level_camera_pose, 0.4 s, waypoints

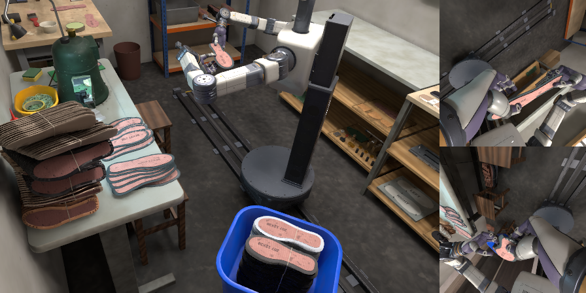R 23 791 1769, -4 -2 -100, -14 99 -1, 0, tips 16 37 124, 20 52 126, 4 51 124, -12 48 122, -28 50 110. L 16 802 1629, 78 -5 62, 9 -97 -20, 31, tips 15 -23 124, 21 -69 126, 4 -70 125, -13 -71 122, -28 -72 109. Base. Camera 1706, 4 65 76, 100 -6 0
R506698692496498400486599499000t500500500i500500500m500500500r500500500l500500500 L504701657578495562509403480031t500500500i500500500m500500500r500500500l500500500 B500500500

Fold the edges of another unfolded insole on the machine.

R506698692496498400486599498001t501513496i500492496m500499499r501498499 L510700662578495562509403480017t500494500i500510500m500508500r500508500l500508500
